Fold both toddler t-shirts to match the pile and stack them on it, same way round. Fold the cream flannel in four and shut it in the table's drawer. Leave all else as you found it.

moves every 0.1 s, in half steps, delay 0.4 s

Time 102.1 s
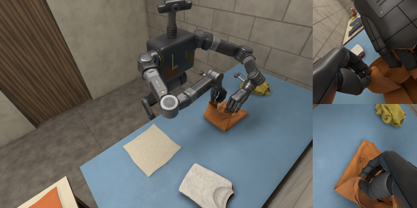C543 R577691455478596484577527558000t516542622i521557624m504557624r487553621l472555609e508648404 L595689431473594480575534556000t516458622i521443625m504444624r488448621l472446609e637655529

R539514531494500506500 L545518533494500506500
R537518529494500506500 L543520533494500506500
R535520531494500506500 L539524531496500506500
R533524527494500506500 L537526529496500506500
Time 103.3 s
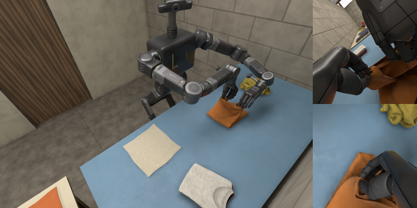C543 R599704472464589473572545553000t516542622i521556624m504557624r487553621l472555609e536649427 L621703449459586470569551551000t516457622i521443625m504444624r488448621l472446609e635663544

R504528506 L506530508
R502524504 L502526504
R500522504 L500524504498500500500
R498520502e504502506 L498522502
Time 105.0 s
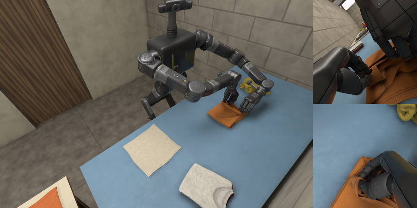C543 R603716474462588472571547552000t516542622i521556624m504557624r487553621l472555609e538654433 L625716452457585469568553550000t516457622i521443625m504444624r488448621l472446609e632668542

hold
R502496504502500498500 L502498504502500498500
R506496508504500494500 L506498508
R510498512508500490500 L512498512502500496500
R512498514508500488500 L514498514504500494500
R514498514510500488500 L516498513504500494500
R514496514510500488500 L514498514504500494500
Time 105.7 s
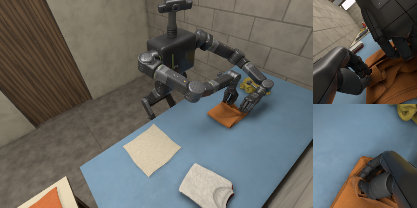C543 R603716475463589473572546552000t516542622i521556624m504557624r487553621l472555609e538654433 L625716452457585469569552550000t516457622i521443625m504444624r488448621l472446609e633667542

R510498512508500490500 L512500512
R508498510506500492500 L510500510502500496500
R504498506504500494500
L500498502502500498500
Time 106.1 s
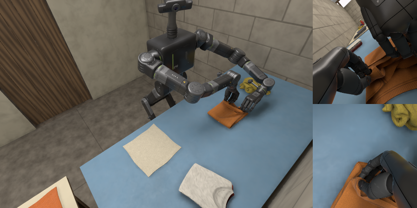C543 R606716477470593478575537555000t516542622i521556624m504557624r487553621l472555609e537656433 L628716454460587471570549551000t516457622i521443625m504444624r488448621l472446609e633666543

hold
hold
hold
R498498500502500498500t500504498i499497499m500499500r500502501l500502500 L498496500502500496500t500496498i500505498m501500500r500498501l500498500
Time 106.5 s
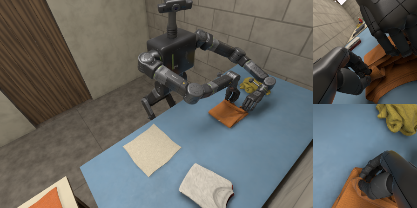C543 R608716479475595482577531556000t516542622i521557624m504557624r487553621l472555609e537657432 L631717456462588472571547552000t516457622i521443625m504444624r488448621l472446609e634666544

R500498502504500494500t500492501i500507501m500508501r500510501l499509501 L500494502506500492500t500508501i500495500m500491501r499490501l499489501
R500498502506500492500t499479502i500517501m500518501r500518501l499518501 L500494502510500486500t499522503i500484501m500486501r500480501l499479501
R500498504508500490500t499475502i500520501m500518501r500521500l500520500 L500494502511500484500t499526503i500480501m500482501r500477500e512476504
R502498504508500490500m500513500r500515499 L498494500513500484500t499519501i500485500m500486500
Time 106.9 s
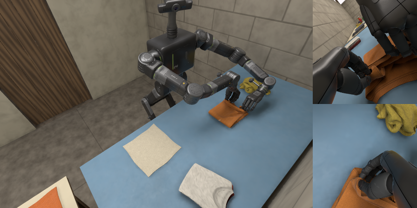C543 R608717479475595482577531556000t516542622i521557624m504557624r487554622l472556609e536657432 L631717456463589473572546552000t516457622i521443625m504444624r488448622l472446609e634665544

R502498504508500490500r500508499l501508499 L500494500513500484500r500492499l501492499
R502498504506500492500 L500494502509500484500
R500498502506500494500 L500494502508500488500l501496499
L498496502506500492500
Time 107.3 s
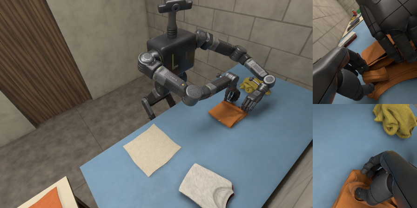C543 R609717480481597486579523557042t515519624i521576626m504576625r487575622l472576610e534659430 L631716456472594480576534555041t515481625i521425626m504426625r487424622l471425610e636661544

R498498500502500498500
hold
hold
hold
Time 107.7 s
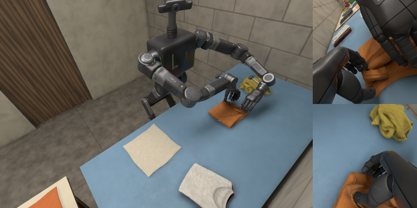C543 R610717480485598490579518558047t514516624i521578626m504578625r487578622l472580610e532661429 L632716457480597486578524557046t515484624i521422625m504423625r487422622l472420609e637659544

hold
R502498504502500496500 L500498504502500496500
R506496508506500492500 L506498508506500494500
R510496512508500488500 L510498512508500490500
R512496514510500486500 L512498514510500486500
R516498515511500484500 L514498516511500484500
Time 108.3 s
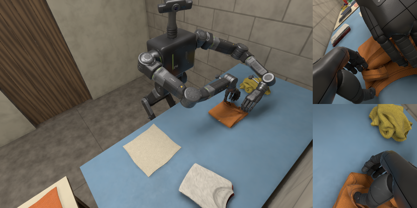C543 R611717481486599490580517558047t514516624i521578626m504578625r487578622l472580610e532661429 L632716457481597486579523557046t515484624i521422625m504423625r487422622l472420609e637659545

R519498517513500482500 L518496515513500482500
R521498519513500480500 L519498517513500482500
R521496519513502480500 L521496517513500482500
R523498519511502482500 L521496521513500484500
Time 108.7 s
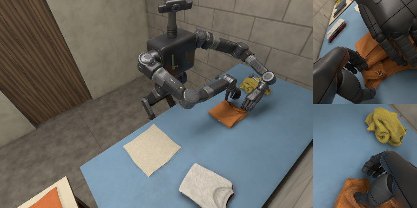C543 R614717483495600497581506559047t514516624i521578626m504578625r487578622l472580610e531664429 L635716460490599492580513558046t515484624i521422625m504423625r487422622l472420609e638656545

R523496519512504486500 L521494519511500484500
R523494521510504488500e504508514 L521492519510500486500
R521492519508504488500 L519492517510500486500
R519492517508504488500 L518492515510500488500
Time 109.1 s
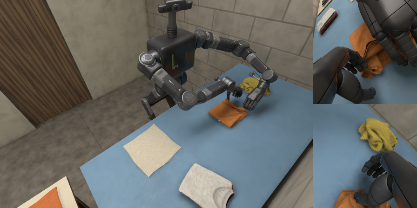C543 R619716487508599505581490558047t515516624i521578626m504578625r487578622l472580610e529668431 L640716463502600502581498559046t515484624i521422625m504423625r487422622l472420609e639653546

R515494518508504490500 L514492514508500490500
R512494514506504490500 L512492512508500492500
R510494512504502492500 L508492510506500492500e504486500
L504494506
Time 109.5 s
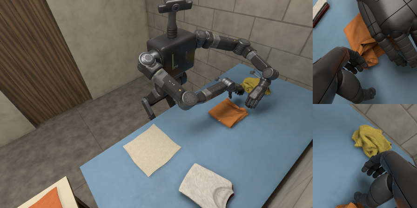C543 R624716491517598511581480555047t515516624i521578626m504578625r487578622l472580610e529670433 L645715467511599508580486558046t515484624i521422625m504423625r487422622l472420609e640651547

R500496502
hold
hold
hold
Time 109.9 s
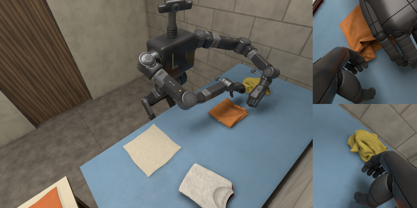C543 R627715494522597514581474553047t515516624i521578626m504578625r487578622l472580610e529672435 L648714469516598512579480558046t515484624i521422625m504423625r487422622l472420609e640648547

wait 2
R488488496500504500500e500488486 L494492500t500498500i500501500m500501500r500501500l500501500
R480476493500506500500e497476472 L492484498t501497500r500503500l500502500
R472466487500508502500e491478466 L490476496t501492499i500504500m500502500l500502500
R466464487500508502500e485488470 L488474494t500499500i500501500m500501500
R461462483500508502500 L484474494t500495500i500503500m500502500
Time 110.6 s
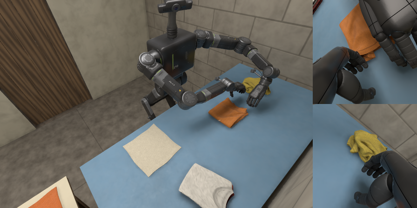C543 R627715494522597514581474553047t515516624i521578626m504578625r487578622l472580610e529671434 L648714469516598512579480558046t515484624i521422625m504423625r487422622l472420609e640648547

R459460483500510502500 L484474494t500503500i500499500m500501500
R455466477500510504500 L482478493t500502500i500499500
R451470476500512504500 L480482493498498502500i500499500
R447474470500512504500 L478488491
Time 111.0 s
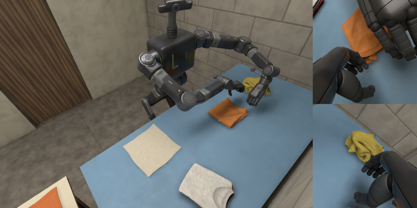C543 R622709491522597512584475548047t515516624i521578626m504578625r487578622l472580610e526668427 L646711468516598512579480558039t515479624i521425625m504424625r487424622l472422609e640647547

R443476468500512504500 L476490489
R439478464500512504500 L472492487
R435478462500514506500 L468490487
R431480458498514506500 L466492487
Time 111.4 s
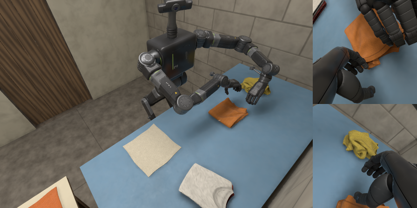C543 R613702487521597511588477542047t515516624i521578626m504578625r487578622l472580610e519669421 L643707467516598511579481558041t515481624i521424625m504425625r487424622l472422609e641646547

R429480456498516506500 L464492485
R425482454498516504500e437506470 L461494483
R422484452500516504500 L459492481498500502500
R420484448500516506500 L457492481
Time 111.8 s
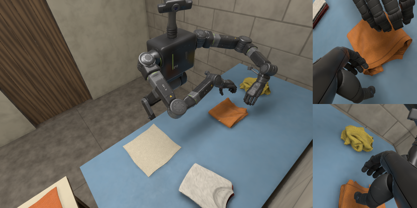C543 R601698479519598509592479533047t515516624i521578626m504578625r487578622l472580610e509669414 L638706465515598511579481559041t515481624i521425625m504425625r487424622l472422609e641646546

R418484447500516506500 L455492479
R418486447500516506500 L455494479500498500500
R418488445500516506500 L453494479e499498480
R418486443498516506500 L451496479e499498480
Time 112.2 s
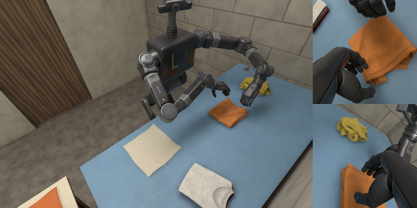C543 R584695468517598507596482522047t515516624i521578626m504578625r487578622l472580610e495670408 L629704461515598511579482559041t515481624i521425625m504425625r487424622l472422609e640647543

R420486442498516506500 L451496479498500502500
R422486442500516506500 L451496479
R422486442500518506500 L453494481
R426486442500518506500 L453496481
